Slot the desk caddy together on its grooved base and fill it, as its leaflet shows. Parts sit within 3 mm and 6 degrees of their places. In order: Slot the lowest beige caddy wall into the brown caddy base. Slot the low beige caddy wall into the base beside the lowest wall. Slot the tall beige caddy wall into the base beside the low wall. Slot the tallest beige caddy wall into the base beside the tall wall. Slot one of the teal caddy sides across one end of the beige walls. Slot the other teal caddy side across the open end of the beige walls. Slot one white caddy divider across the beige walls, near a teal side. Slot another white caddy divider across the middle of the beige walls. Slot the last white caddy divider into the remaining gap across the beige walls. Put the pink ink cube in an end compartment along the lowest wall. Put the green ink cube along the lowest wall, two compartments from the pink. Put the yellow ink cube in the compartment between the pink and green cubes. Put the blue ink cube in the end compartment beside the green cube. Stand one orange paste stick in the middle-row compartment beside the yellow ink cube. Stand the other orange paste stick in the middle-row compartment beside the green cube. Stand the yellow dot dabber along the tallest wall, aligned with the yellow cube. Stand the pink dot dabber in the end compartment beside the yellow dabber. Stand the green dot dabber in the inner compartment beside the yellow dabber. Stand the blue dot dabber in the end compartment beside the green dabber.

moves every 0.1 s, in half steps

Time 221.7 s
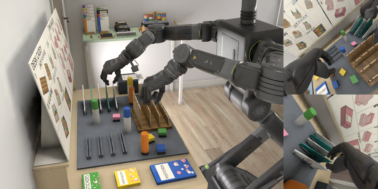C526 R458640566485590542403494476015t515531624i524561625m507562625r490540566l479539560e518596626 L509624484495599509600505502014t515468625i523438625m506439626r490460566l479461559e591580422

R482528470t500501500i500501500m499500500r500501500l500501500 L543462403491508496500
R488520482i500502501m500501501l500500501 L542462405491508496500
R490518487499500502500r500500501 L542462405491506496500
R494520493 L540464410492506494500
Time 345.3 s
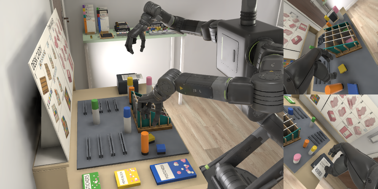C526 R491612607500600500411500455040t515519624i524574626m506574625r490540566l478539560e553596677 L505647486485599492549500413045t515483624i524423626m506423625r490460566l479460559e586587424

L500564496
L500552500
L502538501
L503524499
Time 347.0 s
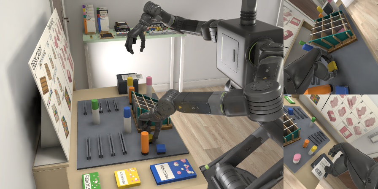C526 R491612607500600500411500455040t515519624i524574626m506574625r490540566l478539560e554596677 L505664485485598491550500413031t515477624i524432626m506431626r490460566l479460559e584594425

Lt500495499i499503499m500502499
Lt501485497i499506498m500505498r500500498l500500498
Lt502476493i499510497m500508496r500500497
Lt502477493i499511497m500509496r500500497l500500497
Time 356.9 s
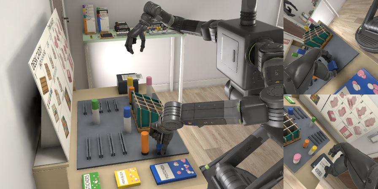C526 R491612607500600500411500455040t515519624i524574626m506574625r490540566l478539560e553596677 L516664468482598498508499400032t515476625i524430625m506430626r490460566l479461560e593597421

Lt500496500i500505500m500505500
L502498501t500497499i500501500m500502499
Lt501487497i499504499m500505498r500500498l500499498
Lt502479494i498508498m499509497r500500497l501500497
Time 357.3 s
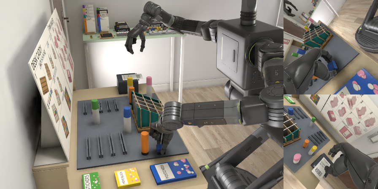C526 R491612607500600500411500455040t515519624i524574626m506574625r490540566l478539560e553596677 L516664468482598498507499400029t515475624i524431625m507431625r490460565l479461558e593597421

Lt502477493i498510497m499510496r500500497l501500497
Li499512497m499512496r500500497l501499497
Lr500500497l501500498
Lr500500497l500500498
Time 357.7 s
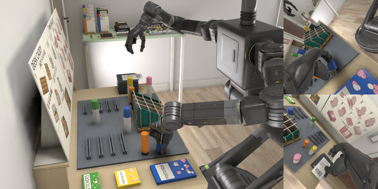C526 R491612607500600500411500455040t515519624i524574626m506574625r490540566l478539560e553596677 L516664468482598498508499400028t516474624i524432625m506432625r490460561l479460555e593597421

Lr500500497l500500498
hold
L502496501t501478493m500511496r500499497l500499498
L502486501
L502472501
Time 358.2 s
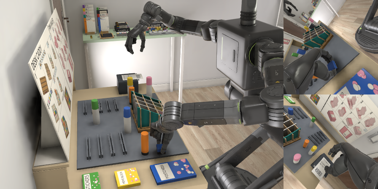C526 R491612607500600500411500455040t515519624i524574626m506574625r490540566l478539560e553596677 L516663468482598498507499400028t515474624i524432625m506432625r490459557l479460552e594596421

L500454500r500499499l500499499
L500438500
L503436499
L503450499r499499499
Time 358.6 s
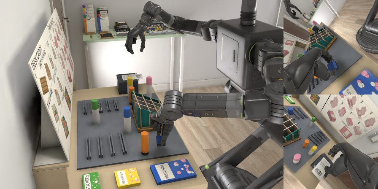C526 R491612607500600500411500455040t515519624i524574626m506574625r490540566l478539560e553596677 L516653468482598498508499400028t515474624i524432625m506432625r490458557l478459551e595593421

L503460503
L500458509e500482500
L499450526e490478502
L500446555502498501500e482478505
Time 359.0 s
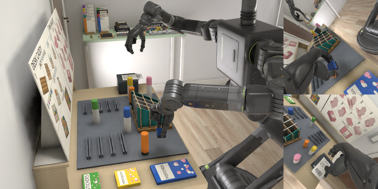C526 R491612607500600500411500455040t515519624i524574626m506574625r490540566l478539560e554596677 L516644469482598498508499400028t515474624i524432625m506432625r490458556l478458551e595590421

L499456587501496498500e469484510
L497470606500496500500e458486516
L497488617500496500500e450488519
L497496621502494501500e440488526
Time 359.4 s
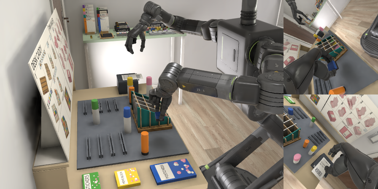C526 R491612607500600500411500455040t515519624i524574626m506574625r490540566l478539560e554595677 L515638489483598498510500401028t515474624i524432625m506432625r490458556l478458551e587587423

L498498619502492501500
L497498621500494500500
L498498619500494500500
L498498619502494501500e423480556
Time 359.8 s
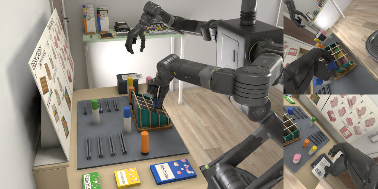C526 R491612607500600500411500455040t515519624i524574626m506574625r490540566l478539560e553596677 L515639513483599497514499401028t515474624i524432625m506432625r490458556l478458551e573585431

L499498617502492501500e424476563
L500498620e423476571
L499500611501496503500
L499502596501496503500
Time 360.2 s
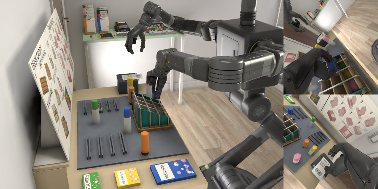C526 R491612607500600500411500455040t515519624i524574626m506574625r490540566l478539560e553596677 L514639536483598496518500402028t515474624i524432625m506432625r490458556l478458551e559580445

L500504565
L502510536500498500500
L501516512
L501522503
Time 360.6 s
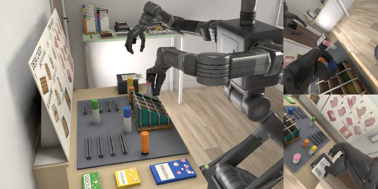C526 R491612607500600500411500455040t515519624i524574626m506574625r490540566l478539560e553596677 L514641546483598496520499402028t515474624i524432625m506432625r490458556l478458551e553581452

L503520499502500501500
hold
L503502499
L503498499
hold
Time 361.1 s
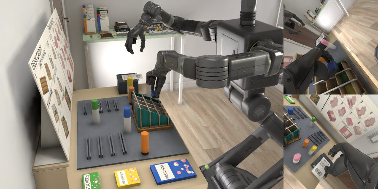C526 R491612607500600500411500455040t515519624i524574626m506574625r490540566l478539560e553596677 L514644546483598497520500402028t515474624i524432625m506432625r490458556l478458551e553583452

hold
hold
hold
L502498496
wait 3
L503504497
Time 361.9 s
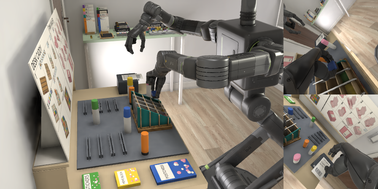C526 R491612607500600500411500455040t515519624i524574626m506574625r490540566l478539560e553596677 L514644546483598497520500402028t515474624i524432625m506432625r490458556l478458551e553583452

L503510497
L503512497
L503510499e498498504
L503510499
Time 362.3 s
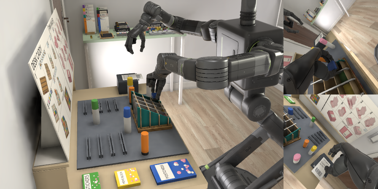C526 R491612607500600500411500455040t515519624i524574626m506574625r490540566l478539560e553596677 L514647546483598497520500402028t515474624i524432625m506432625r490458556l478458551e553583452

L503510499
L503516499
L503514499
L503512499
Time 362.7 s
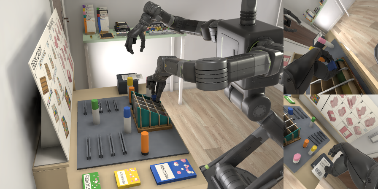C526 R491612607500600500411500455040t515519624i524574626m506574625r490540566l478539560e554596677 L514650546483598497520500402028t515474624i524432625m506432625r490458556l478458551e552585452

L501508498t501483496i499509498m500509497r500499500
L501506498t500494499i500503499m500503499r500499500
L503504499t500501500i500499500m500499500r500501500
Lt500501500i500498500r500501500
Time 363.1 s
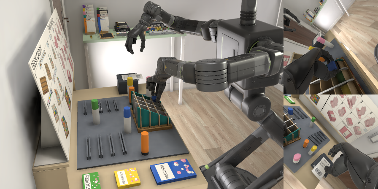C526 R491612607500600500411500455040t515519624i524574626m506574625r490540566l478539560e554596677 L514651546482598497520500402031t515477624i524431625m506431625r490458556l478458551e552586452

Lt500501499i500498500m500498500
Lt500501499i500497500m500497500
Lt500504500i500496500m500495500r500500501l500501501
Lm500494500r500502503l500501504
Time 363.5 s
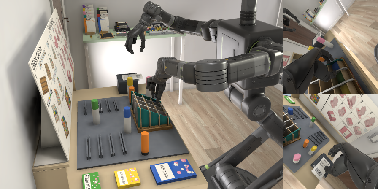C526 R491612607500600500411500455040t515519624i524574626m506574625r490540566l478539560e554596677 L514651546483598497520500402037t515479624i524427625m506428624r490458557l478459552e552586452

Lm500494501r500501506l500501503
Lm500498501r500501504l501501506
Lm500501500l501501504
Lr500500502l501501504
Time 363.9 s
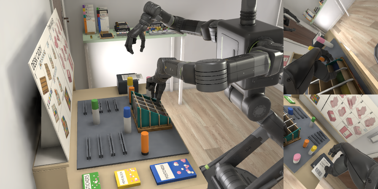C526 R491612607500600500411500455040t515519624i524574626m506574625r490540566l478539560e554596677 L514651546483598497520500402041t515481624i524426625m506425625r490460562l479461558e552586452

Lm500501500r500500502
L501486498r500500502
L501472498r500500502
L503456499500496500500r500500502
L503446499501492498500
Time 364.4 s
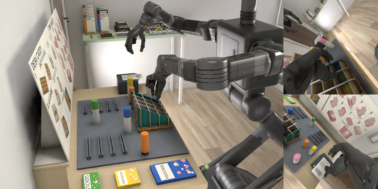C526 R491612607500600500411500455040t515519624i524574626m506574625r490540566l478539560e554596677 L514647546483598497520500402041t515481624i524426625m506425625r490460565l479461560e553584452

L503450499501492498500
L501462498501492498500
L501466487501490498500
L498460475503486499500e519470482
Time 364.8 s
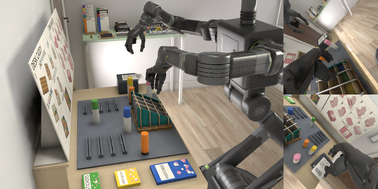C526 R491612607500600500411500455040t515519624i524574626m506574625r490540566l478539560e554596677 L514639545484599496526500404041t515481624i524426625m506425625r490460566l479461560e554579451

L492460444503478499500e533476464
L487468416503470497500e550482446
L484482392504462495500
L482486392504460495500
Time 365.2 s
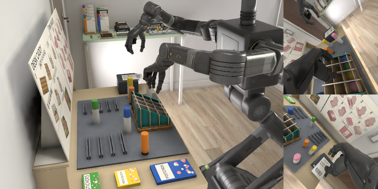C526 R491612607500600500411500455040t515519624i524574626m506574625r490540566l478539560e553596677 L511632531487599496544502410041t515481624i524426625m506425625r490460566l479461560e563576441

L485498395505460493500
L483498399505460493500
L485500400505460493500
L485498400504460495500e556502463
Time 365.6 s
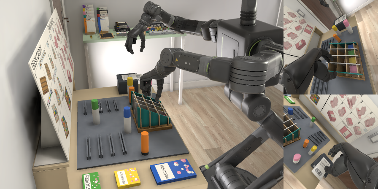C526 R491612607500600500411500455040t515519624i524574626m506574625r490540566l478539560e554596677 L508632510492600496567503426041t515481624i524426625m506425625r490460566l479461560e574578431

L484498397504460495500e553498469
L483496394504460495500
L483498390504460495500
L482500387502460495500
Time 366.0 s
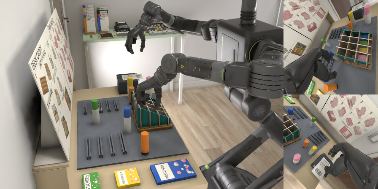C526 R491612607500600500411500455040t515519624i524574626m506574625r490540566l478539560e554596677 L504632490497600498585502447041t515481624i524426625m506425625r490460566l479461560e585579425

L482500387502464495500
L483502394502470496500
L489510416503480499500
L494514445500488500500e516502494
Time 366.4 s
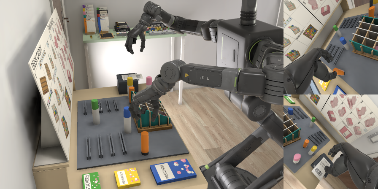C526 R491612607500600500411500455040t515519624i524574626m506574625r490540566l478539560e554596677 L501633469500600500594500466041t515481624i524426625m506425625r490460566l479461560e592581422

L496520474
L498524490
L502530501
L502528501500500500500
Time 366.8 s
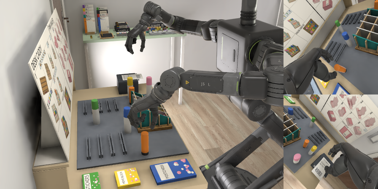C526 R491612607500600500411500455040t515519624i524574626m506574625r490540566l478539560e554596677 L500639466500600500595500468041t515481624i524426625m506425625r490460566l479461560e592582422

L502518501
hold
hold
hold
hold
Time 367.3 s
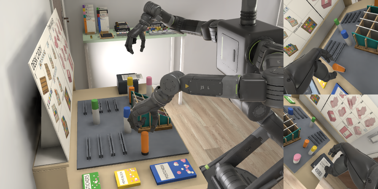C526 R491612607500600500411500455040t515519624i524574626m506574625r490540566l478539560e554596677 L500641466500600500595500468041t515481624i524426625m506425625r490460566l479461560e592583422

hold
L502496501
L501496503
hold
L502498501
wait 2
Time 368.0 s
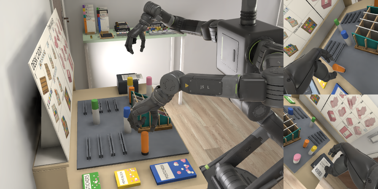C526 R491612607500600500411500455040t515519624i524574626m506574625r490540566l478539560e554596677 L500641466500600500595500468041t515481624i524426625m506425625r490460566l479461560e592583422

L502510501
L502522501
L503530499
L503528499t500497500i500503500m500503500
